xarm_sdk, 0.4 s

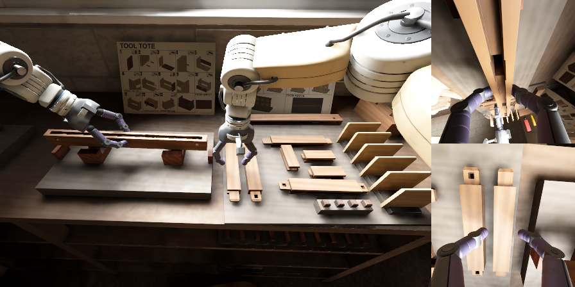R 454 -114 73, -1 0 -100, 14 99 0, 50, tips 0 -34 146, 0 33 147. L 547 203 130, 4 -60 -80, 96 -18 19, 19, tips 0 16 146, 0 -19 146. Base. Head -8 44. Camera 109 -11 501, 70 -10 -70, -14 -99 0
right.set_servo_cartesian([454.1, -113.8, 73.1, -179.8, -0.3, 172.0])
right.set_gripper_position(335)
right.move_thumb(0.0, -33.6, 146.2)
right.move_index(0.0, 32.7, 146.7)
left.set_servo_cartesian([546.7, 202.6, 130.4, 166.5, 34.9, 71.4])
left.set_gripper_position(128)
left.move_thumb(0.0, 16.5, 145.5)
left.move_index(0.0, -19.1, 146.1)
base.move(0.0, 0.0, 0.0)
head.move(-7.9, 44.4)

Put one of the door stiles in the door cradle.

right.set_servo_cartesian([454.2, -108.7, 31.9, -180.1, -0.3, 172.0])
right.set_gripper_position(338)
right.move_thumb(0.0, -33.1, 146.6)
right.move_index(0.0, 33.3, 147.0)
left.set_servo_cartesian([541.8, 204.6, 122.6, 159.2, 33.9, 67.1])
left.set_gripper_position(28)
left.move_thumb(0.0, -13.9, 129.3)
left.move_index(0.0, 26.8, 114.1)
base.move(0.1, 0.0, 0.0)
